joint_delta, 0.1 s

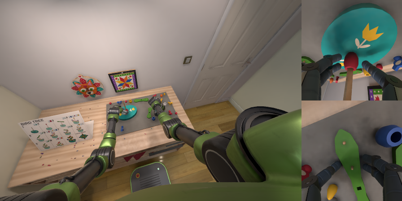R joints -5 28 44 -38 -88 -65, 586 -247 27, -1 0 -100, 24 97 0, 46, tips 0 -32 146, 12 31 147, -12 31 147. L joints -8 19 62 -13 -34 -117, 690 95 80, 28 -45 -85, 81 58 -4, 44, tips 0 31 146, 12 -30 147, -12 -30 147. Torso joints 816. Base. Camera 108 -20 963, 58 -16 -80, -26 -97 0

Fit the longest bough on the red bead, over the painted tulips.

R500498503500499500492t500505500i500495500m500495500 L532411667545423435502t500501500i500499500m500499500 B500500500
